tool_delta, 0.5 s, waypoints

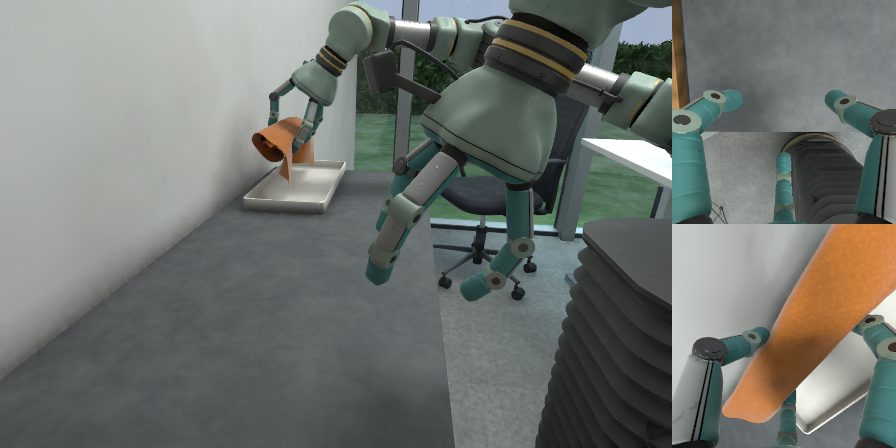R -105 137 901, -58 81 8, 80 59 -11, 93, tips 0 -25 148, 56 40 146, -56 40 146. L 67 149 321, -40 91 6, -31 -20 93, 90, tips 0 53 147, 45 -27 147, -46 -27 147. Base. Camera 1060, 0 36 93, 100 -1 0

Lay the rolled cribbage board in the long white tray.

R498502504500500500485t500514495i500492501m500492501 L500500500500500500501t500500500i500500500m500500500 B500500500
